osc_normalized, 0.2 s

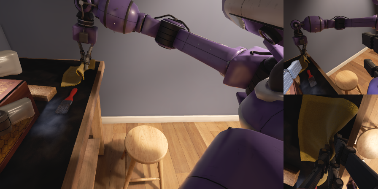R 790 -99 958, 10 10 -99, -69 -71 -14, 4. L 449 235 1155, 21 -97 -11, -98 -21 1, 128. Camera 202 250 1251, 47 -67 -58, -78 -62 9

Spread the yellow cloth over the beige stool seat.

[-0.012, -0.012, 0.065, 0.030, -0.027, -0.001, 0.89, 0.000, 0.000, 0.000, 0.000, 0.000, 0.000, -1.00]
